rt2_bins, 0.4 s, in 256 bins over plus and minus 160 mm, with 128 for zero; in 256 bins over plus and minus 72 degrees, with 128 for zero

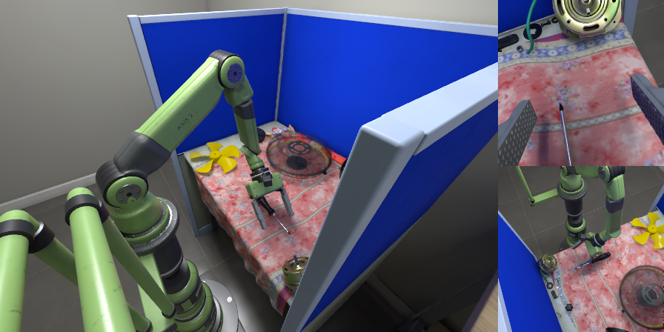R 342 -131 85, -7 -74 -67, -100 9 0, 90. Camera 47 -410 646, 42 63 -65, 83 -56 0

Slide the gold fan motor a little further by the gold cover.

0 107 62 137 130 127 123 1
